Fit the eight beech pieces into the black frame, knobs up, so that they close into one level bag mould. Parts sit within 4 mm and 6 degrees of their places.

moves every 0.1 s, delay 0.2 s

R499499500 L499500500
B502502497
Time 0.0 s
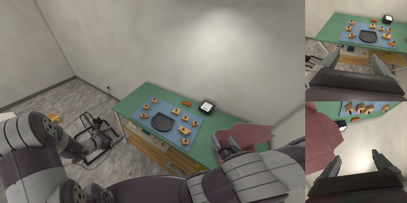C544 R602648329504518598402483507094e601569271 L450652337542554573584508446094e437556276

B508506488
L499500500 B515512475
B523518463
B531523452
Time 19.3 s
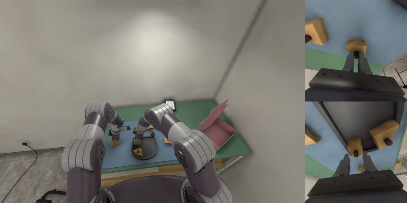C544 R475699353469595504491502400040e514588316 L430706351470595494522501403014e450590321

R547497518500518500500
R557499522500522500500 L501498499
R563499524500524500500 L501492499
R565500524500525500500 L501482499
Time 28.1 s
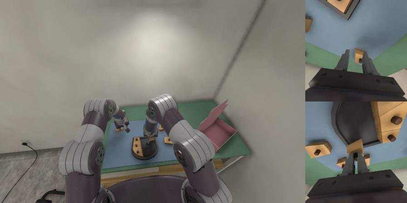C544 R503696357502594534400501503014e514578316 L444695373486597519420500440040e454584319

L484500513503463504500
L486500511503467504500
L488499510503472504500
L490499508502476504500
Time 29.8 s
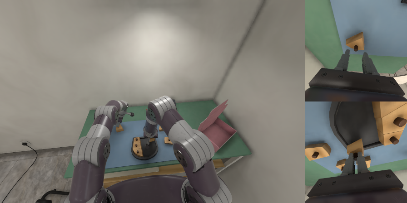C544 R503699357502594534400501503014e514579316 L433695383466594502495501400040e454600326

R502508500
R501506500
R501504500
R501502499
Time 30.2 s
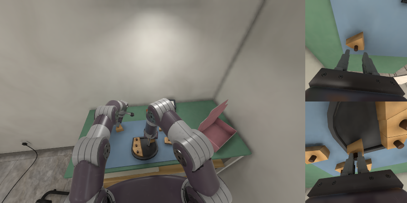C544 R503703357502594534400501502014e513584317 L433696383466594502495501400040e454600325

hold
hold
R501501499500500500526 L498508500
L495516500
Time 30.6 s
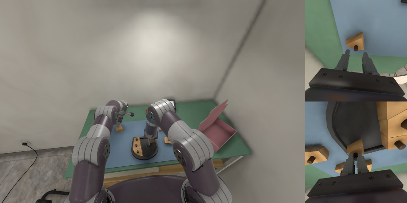C544 R503704358501594534400501502014e514585318 L433696383466594502495501400040e454600326

L492521499
R500498499 L492519500
R500491499 L495515500
R502483500 L497509499500500500460
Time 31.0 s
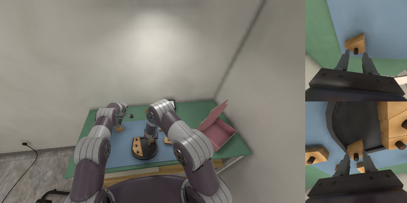C544 R503704357501594534400501502040e514585318 L430702383466594502495500400040e453605326

R509476505500504500500
R518474513500509500500
R532482525500517500500
R546492536500524500500
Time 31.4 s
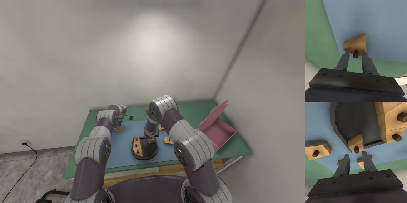C544 R506695360503594534400500508040e516577318 L429706383466594502495500400031e452609327

R553498541500528500500
R552498541500528500500 L501498500
R541498532500523500500 L501491499
R529498522501516500500 L500481499
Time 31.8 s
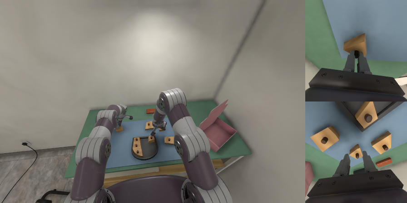C544 R524693374513594531408500539040e524577325 L429706383466594502495500400014e452609327

R515498511501508500500 L500468498501501500500
R505499503 L500460498500503500500
L500464499499506500500
L500475500499509500500
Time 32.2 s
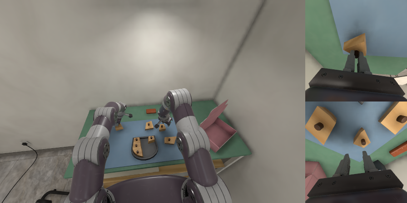C544 R534693382518594528417500556040e531580330 L429695383466594504493501400014e452599325

L500487500500514500500
L501494501500518500500
L501498501500522500500
L501499500500526500500
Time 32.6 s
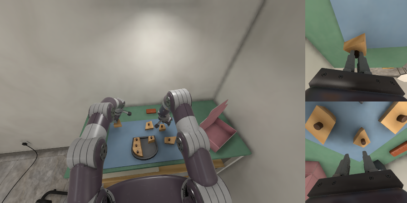C544 R534693383519594528417500556040e531580330 L429688384467594508478501403014e451593323

L501499500500530500500
L502499501500534500500
L503499502500537500500
L503499501500539499500
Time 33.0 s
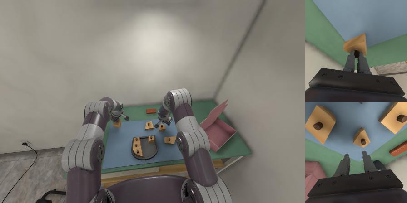C544 R534693383519594528417500556040e531580330 L429688385473594520441500419014e450589321

L503499500500541499500
L503498500500541500500
L503499500500541500500
L505499499500541500500
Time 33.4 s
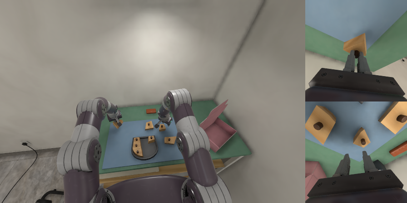C544 R534693383519594528417500556040e531580330 L431688385488594532407501463014e446584319

L508499496500541500500
L512498493500541500500
L520498487500542500500
L528498481500542500500
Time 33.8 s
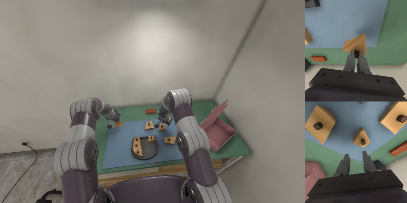C544 R534693383519594528417500556040e531580330 L433688385507594533402500521014e440584318

L538499473500542500500
L545499467500542499500
L549499463500541499500
L551499461500541500500
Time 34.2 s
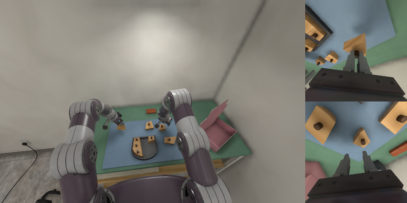C544 R534693383519594528417500556040e531580330 L448688375525594522437499577014e443583315

L551499461499541500500
L551499461499541500500
L550499460499539500500
L550499460500536499500
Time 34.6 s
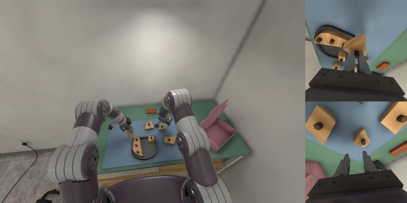C544 R534693383519594528417500556040e531581331 L466688361533594506482499598014e449580314

L549499460499532499500
L548499462500528500500
L544499465500524500500
L539499469500520500500
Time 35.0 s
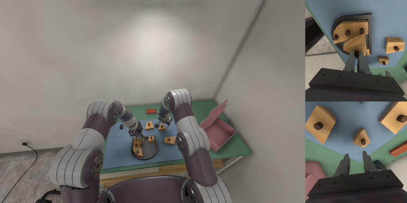C544 R534693383519594528417500556040e531581331 L487688346532594490531500595014e461578311

L530501475499515500500
L523504481499511500500
L513512489500506499500
L506519494500503499500
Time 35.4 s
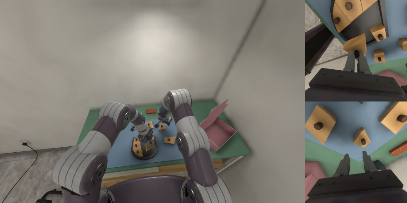C544 R534693383519594528417500556040e531581331 L503689334527594481556500583014e474578307

L501520497
L500515499
L500507499
L500502499
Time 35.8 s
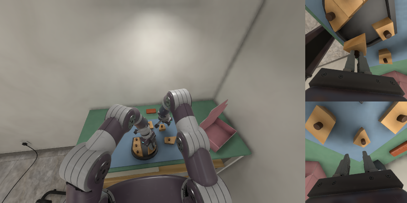C544 R534693383519594528417500556040e531581330 L505696332528594480558500581014e476583309

hold
L499499499
hold
hold
L499502499
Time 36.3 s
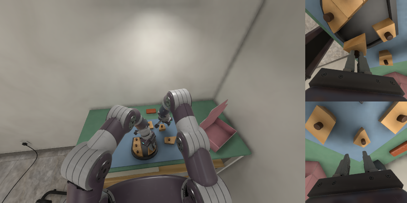C544 R534693383519594528417500556040e531581331 L505698333528594481558500581014e476584309

L499506499501500500500
L500509499
L500510499
L500510498
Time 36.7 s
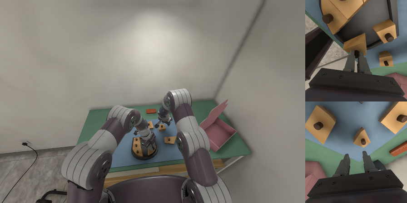C544 R534693383519594528417500556040e531581331 L505699333528594481558499581014e476585310

L500508498
L500505498
L500503499
hold
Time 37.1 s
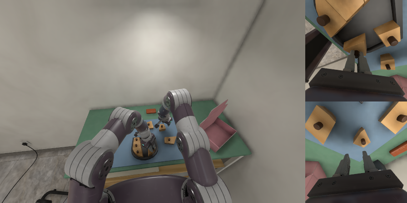C544 R534693383519594528417500556040e531581330 L505704332528594481558499581014e477589311

hold
L500500499500500500526
hold
hold
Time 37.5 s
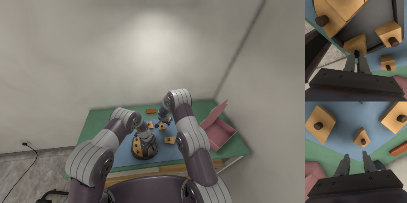C544 R534693383519594528417500556040e531581331 L505704332528594481558499581015e477589311

hold
L500497499
L500491499
L499485500
